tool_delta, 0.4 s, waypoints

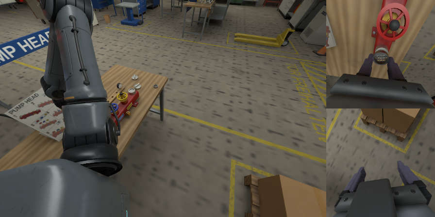R 240 746 -238, 46 88 13, 26 0 -96, 94. L -438 581 318, -5 99 -14, 94 0 -34, 42. Base. Head 75 52. Camera 1594, 0 78 62, 100 0 0

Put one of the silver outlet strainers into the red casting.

R500500500 L477507558496500476490 B500500500 E500500
